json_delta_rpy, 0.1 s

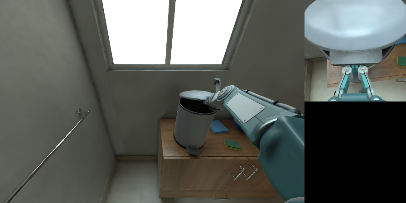R 506 -136 269, 81 -7 -59, -9 -100 0, 0. Base. Head 0 31. Camera 31 155 557, 86 1 -51, 1 -100 0

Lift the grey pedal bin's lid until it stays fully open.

{"arm": {"position": {"x": 9.7, "y": -1.2, "z": 17.0}, "rotation": {"roll": -0.3, "pitch": -1.6, "yaw": 0.0}}}
